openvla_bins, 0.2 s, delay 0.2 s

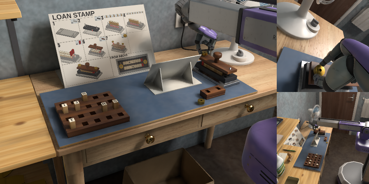R 290 -176 1250, -2 86 51, 100 -3 9, 4, tips 16 29 122, 16 64 123, 7 33 70, -8 29 64, -17 31 57. Base. Camera 566, 1 -87 -50

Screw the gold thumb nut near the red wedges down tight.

128 128 128 129 130 130 0 128 128 128 128 128 128 128 128 128 128 128 128 128 128 128 128 128 128
